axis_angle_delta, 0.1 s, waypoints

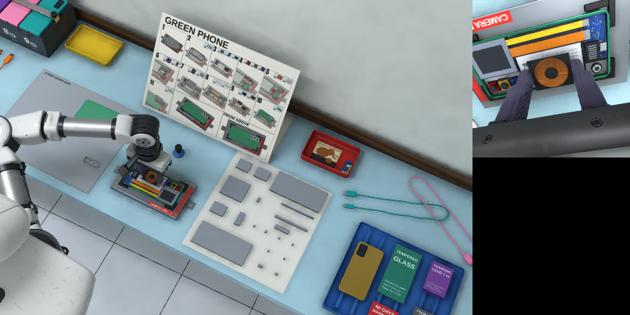R 643 -37 42, -1 0 -100, 0 100 0, 45. Base. Camera -40 -593 1627, 46 21 -86, 47 -88 4

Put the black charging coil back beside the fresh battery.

position: 0.0 0.0 -0.2; rotation: 0.55 -0.62 0.56 0.5; gripper: 3.5
base: 0.0 0.0 0.0
